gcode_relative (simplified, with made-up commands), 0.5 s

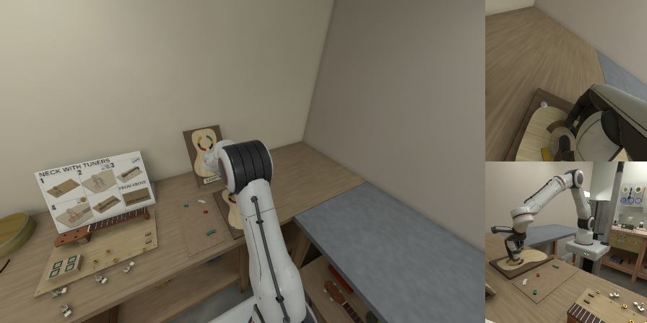R 628 -147 26, 2 5 -100, -21 -98 -5, 8, tips 24 46 155, 24 88 160, 9 61 105, -14 57 94, -30 56 85. Base. Camera 21 119 725, 74 -35 -58, -43 -90 0

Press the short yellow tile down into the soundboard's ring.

G91 G1 X-8.2 Y1.8 Z-9.7 A0.0 B0.0 C0.0 S9.4
M100 (index) 0.7 -2.3 -2.8
